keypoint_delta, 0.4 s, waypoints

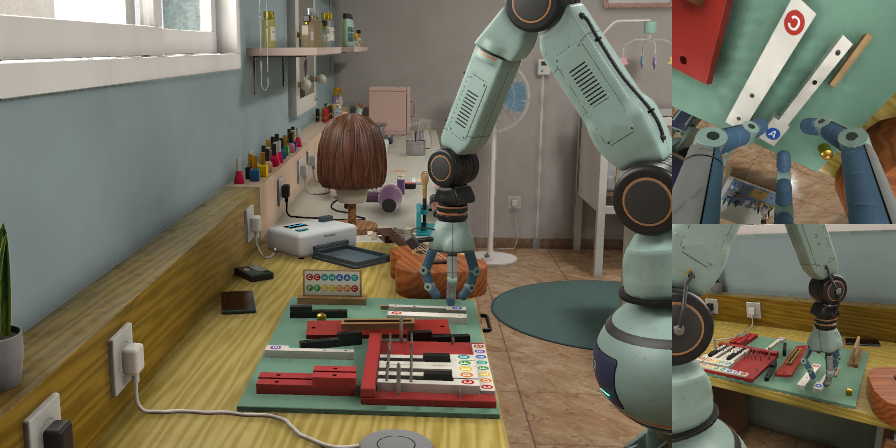R 219 474 1662, -1 100 0, 8 0 100, 43, tips 0 -29 147, 25 15 147, -25 14 147. Base. Camera 521, 0 20 98, 100 1 0

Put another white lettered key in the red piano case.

R499523499500500495500500504t500500500i500500500m500500500
